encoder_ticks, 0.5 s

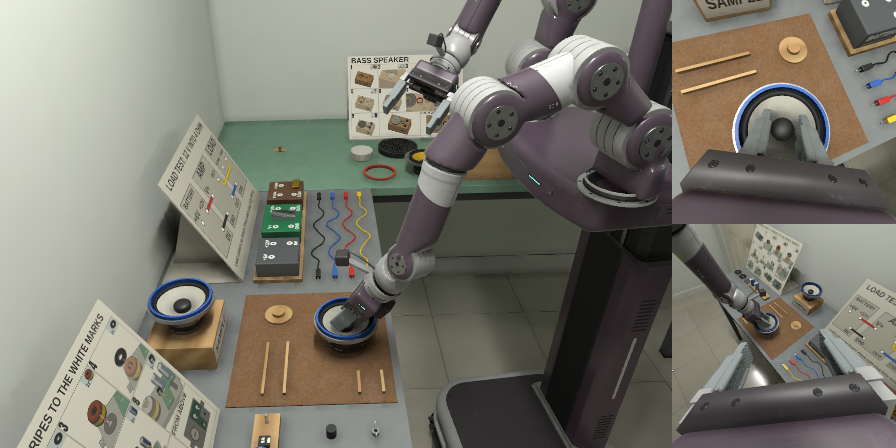R joints 6 -17 31 143 118 43 9, 369 -86 380, 65 54 -54, 73 -64 23, 94. L joints 7 48 47 70 116 27 25, 543 156 66, 47 -35 -81, -58 -81 1, 36. Torso joints 817. Base. Camera 648 960 788, -10 -84 -53, -99 13 -2
2113,1850,2401,3671,3396,2536,2146,94,2124,2589,2579,2847,3372,2350,2331,36,817,0,0,2048

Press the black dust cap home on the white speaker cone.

2113,1851,2401,3671,3396,2536,2146,94,2124,2559,2576,2873,3361,2347,2343,36,817,0,0,2048
